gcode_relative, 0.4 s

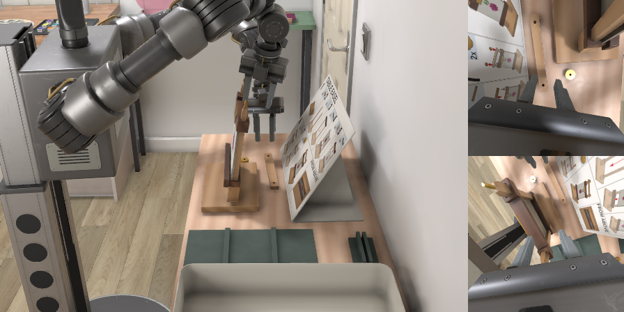R 481 -5 285, -16 15 -98, 93 -32 -20, 50. L 521 186 82, -2 -34 -94, -93 35 -11, 34. Base. Camera 349 -1348 840, 4 88 -47, 100 -7 -3

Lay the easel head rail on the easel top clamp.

T1 G91 G1 X29.4 Y-69.2 Z-34.9 A8.5 B9.1 C-29.3 S59.7
T2 G91 G1 X10.2 Y-26.5 Z-19.9 A1.2 B5.5 C16.1 S33.6
